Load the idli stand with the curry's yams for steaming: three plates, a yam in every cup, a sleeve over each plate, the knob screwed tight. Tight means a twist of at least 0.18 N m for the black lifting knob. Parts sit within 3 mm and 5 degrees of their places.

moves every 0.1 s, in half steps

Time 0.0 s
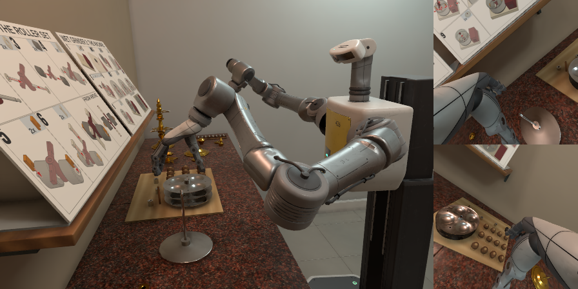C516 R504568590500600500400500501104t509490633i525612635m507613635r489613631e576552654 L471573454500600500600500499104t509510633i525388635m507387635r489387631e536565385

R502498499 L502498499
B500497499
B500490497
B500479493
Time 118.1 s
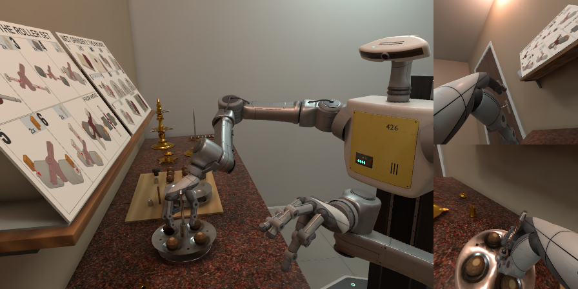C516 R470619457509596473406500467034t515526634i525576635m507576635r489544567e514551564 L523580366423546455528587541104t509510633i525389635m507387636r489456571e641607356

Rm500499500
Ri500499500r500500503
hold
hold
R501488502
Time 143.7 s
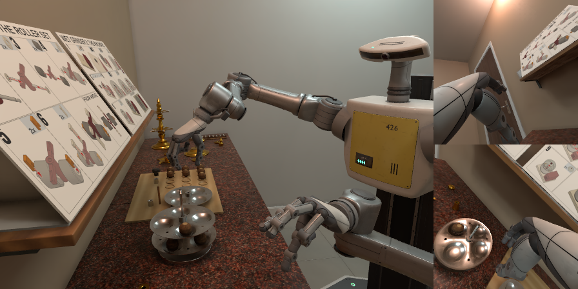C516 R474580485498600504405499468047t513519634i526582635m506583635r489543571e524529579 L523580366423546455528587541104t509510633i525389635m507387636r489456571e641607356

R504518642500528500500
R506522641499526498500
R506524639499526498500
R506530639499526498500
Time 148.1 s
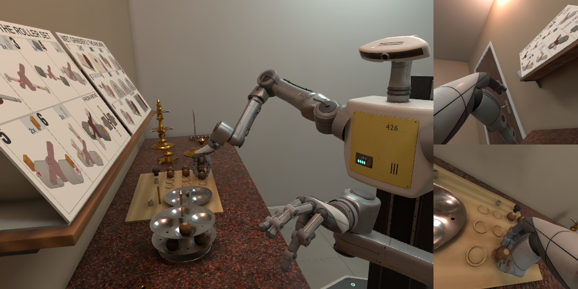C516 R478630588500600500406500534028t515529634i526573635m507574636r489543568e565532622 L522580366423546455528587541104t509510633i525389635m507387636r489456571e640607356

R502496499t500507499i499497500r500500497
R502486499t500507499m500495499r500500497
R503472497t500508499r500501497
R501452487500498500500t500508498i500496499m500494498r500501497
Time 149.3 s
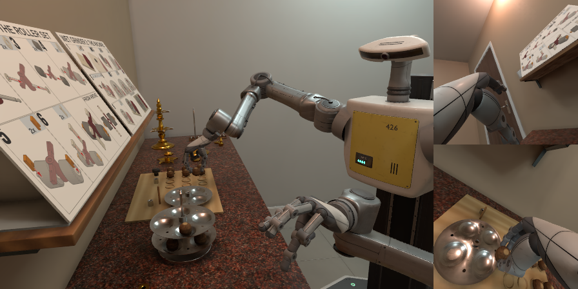C516 R474610549500600500401500511027t515529634i526572635m507573635r489546560e552533615 L522580366423546455528587541104t509510633i525389635m507387636r489456571e640607356

R492472360500474500500t500511497
R490472361498476501500t500511497
R490474361498476501500t500511497e425502421
R489476359498474501500t500511498e426502412
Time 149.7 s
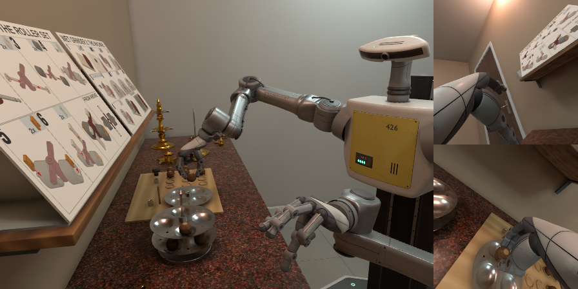C516 R471605521500600500400500494027t515529634i525572635m507573635r489546560e537535601 L522580366423546455528587541104t509510633i525389635m507387636r489456571e640607356

R489478359500474500500t500511498e428506407
R489480359498476501500t500511498e433510403
R490482361498476501500t500511497e442504398
R493486368499476503500t500511497
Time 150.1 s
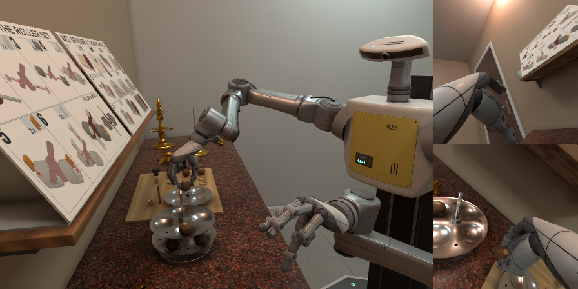C516 R468602492501600500403501476027t515529634i525572635m507573635r489546560e524536582 L522580366423546455528587541104t509510633i525389635m507387636r489456571e640607356

R493490381499478503500t500511497
R495506408498484501500t499511497
R496524438498488501500t499511497
R499532468t499511497
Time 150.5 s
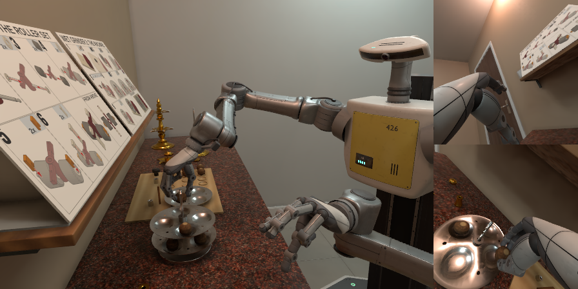C516 R467603471501600500407501464027t515529634i525572635m507573635r489546560e517538566 L523580365423546455528587542104t509510633i525389635m507387636r489456571e640607356

R500528489t499511497
R502516499t499511497
Rt499511497
Rt499511497
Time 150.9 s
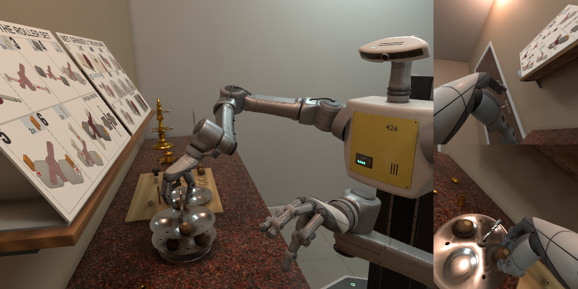C516 R467607470500600500407500464027t515529634i525572635m507573635r489546560e516541565 L523580366423546455528587541104t509510633i525389635m507387636r489456571e640607356

Rt499511497
Rt499511497
Rt499511497
R501498502t499511497
R501500504t499511497
Rt499511497
Rt499511498
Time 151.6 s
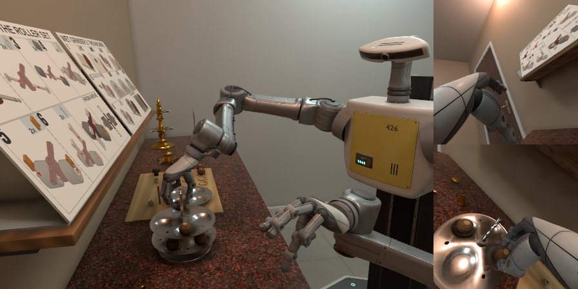C516 R467607470500600500407500464027t515529634i525572635m507573635r489546560e516541565 L523580366423546455528587541104t509510633i525389635m507387636r489456571e640607356

Rt499511498
Rt499511498
R503502501t499511497
R502510499t498511497
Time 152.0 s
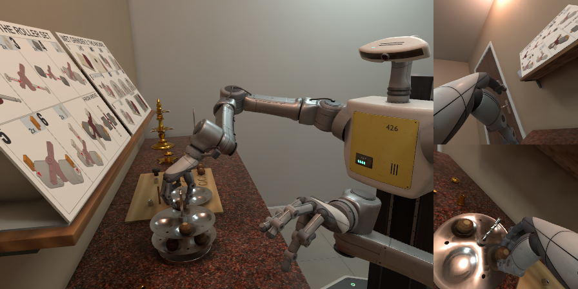C516 R467608470500600500407500464027t515529634i525572635m507573635r489546560e516541565 L523580366423546455528587541104t509510633i525389635m507387636r489456571e640607356

R502516499t498511497
R502518499t498511497
R503514501t498511497
Rt498511497
